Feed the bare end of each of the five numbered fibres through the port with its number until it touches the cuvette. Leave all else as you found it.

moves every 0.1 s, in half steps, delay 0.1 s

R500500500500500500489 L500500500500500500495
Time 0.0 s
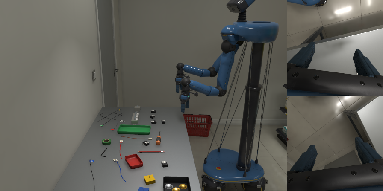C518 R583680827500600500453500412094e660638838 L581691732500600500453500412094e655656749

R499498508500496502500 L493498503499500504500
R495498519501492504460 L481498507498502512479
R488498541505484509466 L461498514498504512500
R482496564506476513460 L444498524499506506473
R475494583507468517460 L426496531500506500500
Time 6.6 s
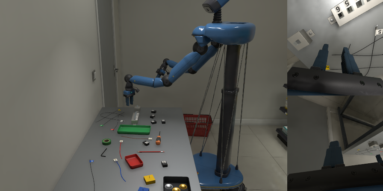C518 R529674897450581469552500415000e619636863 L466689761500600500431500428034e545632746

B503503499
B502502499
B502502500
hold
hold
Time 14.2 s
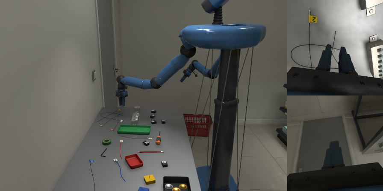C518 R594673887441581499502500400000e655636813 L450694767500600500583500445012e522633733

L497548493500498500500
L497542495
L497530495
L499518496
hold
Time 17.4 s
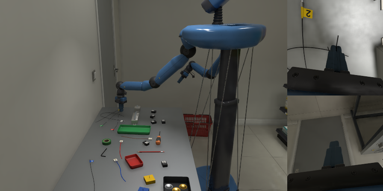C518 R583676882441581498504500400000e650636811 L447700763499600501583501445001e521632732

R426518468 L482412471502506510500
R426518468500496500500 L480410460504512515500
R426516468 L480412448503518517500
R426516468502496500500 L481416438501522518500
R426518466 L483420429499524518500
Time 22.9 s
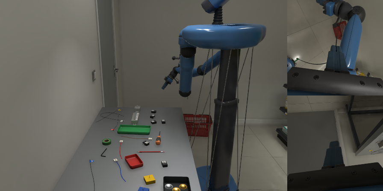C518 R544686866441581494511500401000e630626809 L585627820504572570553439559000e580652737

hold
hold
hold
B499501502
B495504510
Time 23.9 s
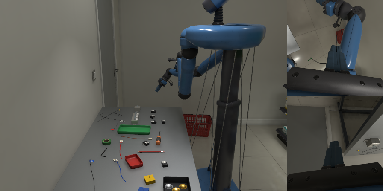C518 R520686836443581484526500404000e614626793 L568627798493572569543440567000e576652714

B463525571
B463525571
B465523569
B467521563
B472519555
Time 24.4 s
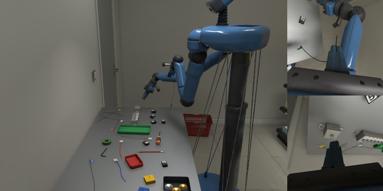C518 R492686778449581471550500414000e593626761 L548627753475571565524439576000e577652675

B478516544
B485511530
B493506515
hold
hold
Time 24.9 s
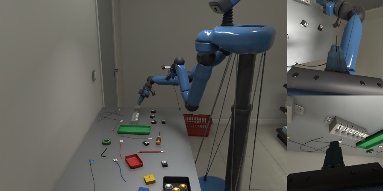C518 R485686754452581466559501419000e587626748 L543626735469571563517439578000e580652661

R499502506
hold
hold
hold
hold
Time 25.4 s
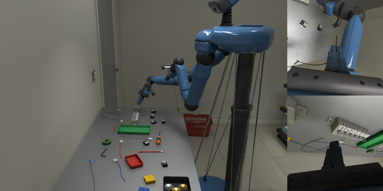C518 R485686755452581466558500419000e587626749 L543627736469572562517439578000e580652661

hold
hold
hold
hold
hold
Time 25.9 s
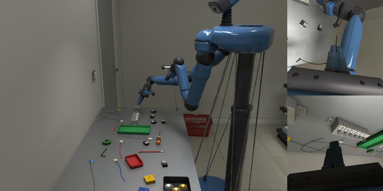C518 R485686756452581465558500419000e587626749 L543627736469572562517439578000e580652661

hold
hold
hold
hold
hold
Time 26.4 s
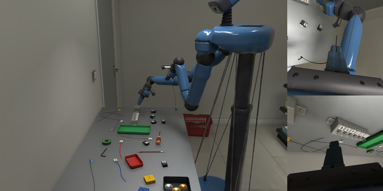C518 R485686756452581465558500419000e587626749 L543627736469572562517439578000e580652661

hold
hold
L500500498
L503508494498500500500
L508520489494502499500
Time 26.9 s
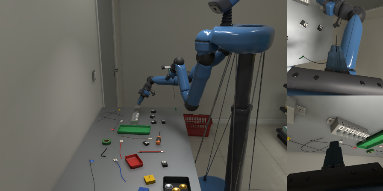C518 R485686755452581466558500419000e587626749 L543627736469572562517440578000e580652661

L513540480490502496500
L518556473486504496500
L519568467483504495500
L514574464483504495500
L494572471480502497500
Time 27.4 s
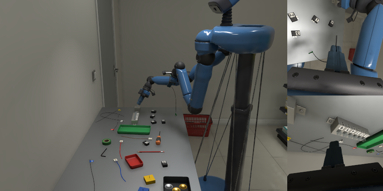C518 R485686756452581466558500419000e587626749 L547641729473580554517449584000e585655652

L471564481480502497500
L446556494480500497500
L431552503480498497500
L424550506480498497500
L424552506482498497500
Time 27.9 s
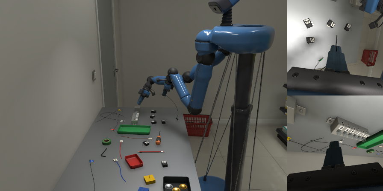C518 R485686756452581466558500419000e587626749 L532660726476590537516467593000e582655652

L428554507483498495500
L432558506483498493500
L436562506483500493500
L439564505483500491500
L441568503485500492500
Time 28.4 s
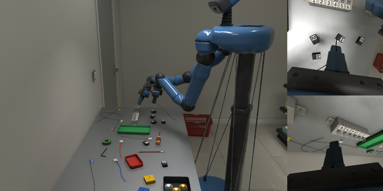C518 R485686755452581466558500419000e587626749 L514676728483596521514481597000e572651660

L445572504485500492500
L455574501485500490500
L464574498487498490500
L472572498487500490500
L480566497488500488500
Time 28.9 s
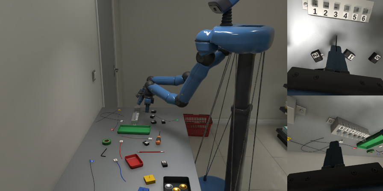C518 R485686756452581466558500419000e587626749 L502697728493599507512494599000e562645667

L488552496490500488500
L494538497489500490500
L496524497
L498512500
L500506500
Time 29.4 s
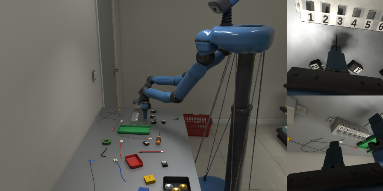C518 R485686756452581466558500419000e587626749 L500707727500600500512500599000e556641671

hold
hold
hold
L494500499500502500500
L488502500500504500500
L486504500500506500500
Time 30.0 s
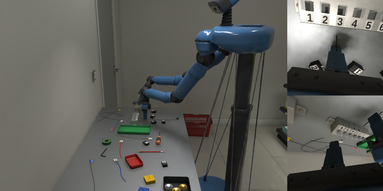C518 R485686756452581466558500419000e587626749 L499707727500600500513500599000e555640672

L488504500500506500500
L492500501
hold
hold
hold
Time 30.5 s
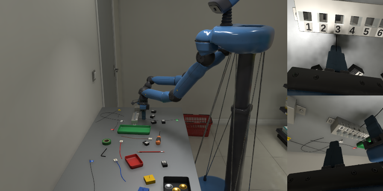C518 R485686756452581466558500419000e587626749 L497708728500600500516500599000e554639673

hold
L498500502
L493498503
hold
L498498500
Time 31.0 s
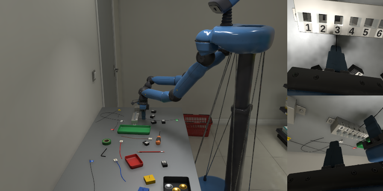C518 R485686756452581466558500419000e587626749 L496708728500600500516500599000e553638673

hold
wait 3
L498500500
L496500501
L494500501
L494498499
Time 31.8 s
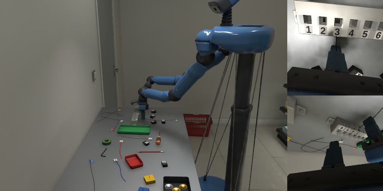C518 R485686756452581466558500419000e587626749 L495708728500600500516500599000e552638674

hold
hold
hold
hold
L496500501
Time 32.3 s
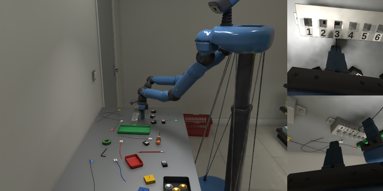C518 R485686756452581466558500419000e587626749 L494708728500600500516500599000e552637673

L492500501
L490500500
L490500500
L490498500
L490498498
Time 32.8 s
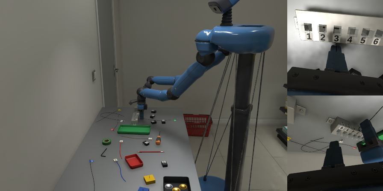C518 R485686756452581466558500419000e587626749 L492708728500600500516500599000e550635675

L490500500
L490500500
hold
hold
hold
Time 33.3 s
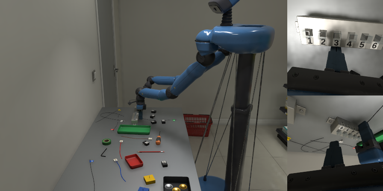C518 R485686756452581466558500419000e587626749 L490708728500600500516500599000e548634675

hold
hold
hold
L498498500500500500513
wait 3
L500500500
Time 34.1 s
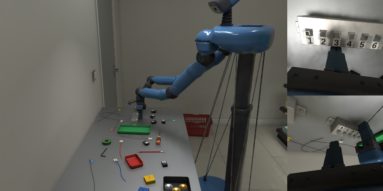C518 R485686756452581466558500419000e587626749 L490708728500600500516500599013e548634675

hold
hold
hold
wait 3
L500498498
hold
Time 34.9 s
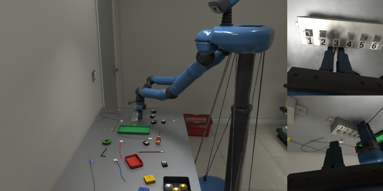C518 R485686756452581466558500419000e587626749 L490708728500600500516500599013e548634675

hold
hold
R506500511500506498510 L502494500
R514500526503516496511 L502488500
R525500548505528493500 L502474500
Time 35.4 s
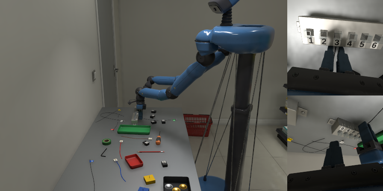C518 R486686757452581468556500417000e588627749 L490707728500600500516500599013e548634675

R536502566505540491522 L506460499
R546502584506550487500 L511446494500496500500
R552504597504558484517 L514438486500488498497
R555502600503560482500 L509438471499472496500
R560504598501562482504 L503448452499454494500
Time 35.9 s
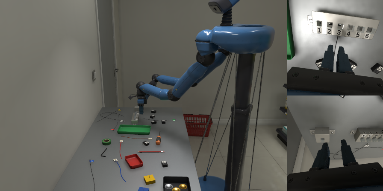C518 R498687779453588493514500401030e597635749 L492694726500600500509499600012e551638673

R563504593501562482500 L496462433502436490497
R569504588499562482500 L489472417502422488500
R574502584495562481500 L483474412507414491500
R578502583493562483500 L481476414512412498497
R581502579492564485500 L487476415514412500500
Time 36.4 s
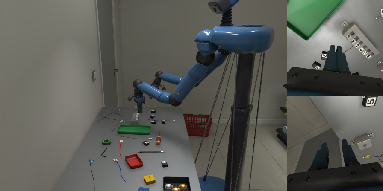C518 R518688806474595514451500413034e602636756 L489683703504599510437495578000e553644658

R584502574490564484500 L491476418516414499500
R585502568486564486500 L494476420519414497500
R587502566484564487500 L498476419519414497500
R590502560483564489500 L500474419517414495500
R591502555483564491500 L502474419515414494500
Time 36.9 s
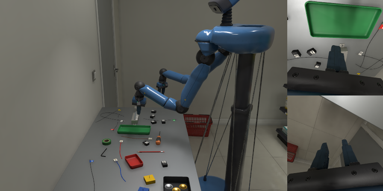C518 R542689825494599511410499457034e606633766 L488677681492596526401490505000e563651644

R583502549485558494500 L506476420513414494500
R569500541486550496500 L508476420513414494500
R548500528490536496500 L512476423511414496500
R530500517494522499500 L516476424509412497500
R513500508498510500500 L520476422508412499500
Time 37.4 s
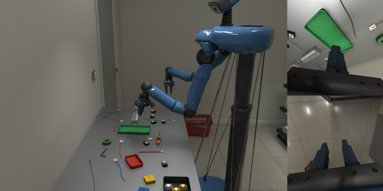C518 R559689834500600500400500497034e611632773 L490670659474594523430498429000e574655637

L520476424506414501500
L519478430503424505500
L517482440503434507500
L513488457501452506500
L506492475499470504500
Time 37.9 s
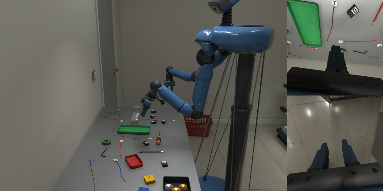C518 R559689835500600500400500498034e611631773 L495664642460592505488501401000e584656635

L504496488
hold
hold
L500500500500500500500
B500500501
B501499506
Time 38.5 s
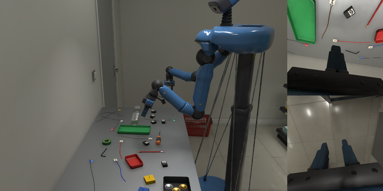C518 R559689835500600500400500498034e611631773 L496664640459591502494500400000e585657635

B503497516
B506494527
B509492538
B511490548
B512488557
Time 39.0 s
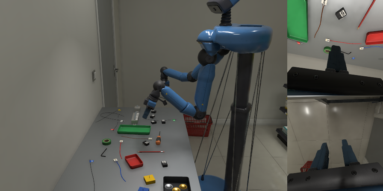C518 R542689830500600501401500488034e602631774 L498664630459591499504500400000e587657634

R500500500 L498500500 B514486564
B516486570
B517485574
B517485577
B517484578
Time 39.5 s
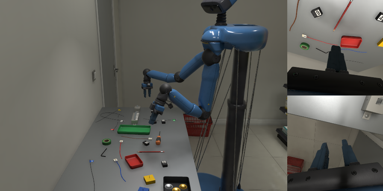C518 R501689811500600501407500463034e574631772 L509664606461591488530500404000e593657633

B517485576
B517485573
B516486568
B514487563
B512489555
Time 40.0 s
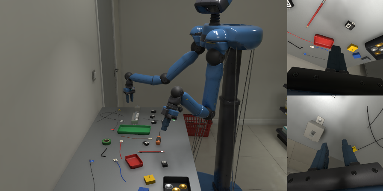C518 R460689775500600501422500437034e538631758 L529664583466591477557500418000e603657633

B510491545
B507492535
B505495525
B503497513
hold
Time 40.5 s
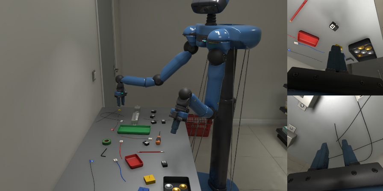C518 R447689758500600501430500428034e527631751 L539664575469591473566500425000e606657634

hold
hold
hold
hold
R500508498500500500497
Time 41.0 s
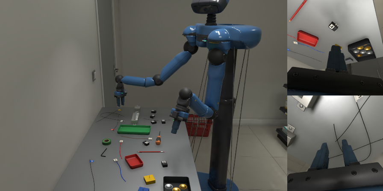C518 R448689758500600501430500428034e527631751 L539664575469591473566500425000e606657634

R502520498500500500492
R505536497
R505550493500500500486
R505556491
R505552493
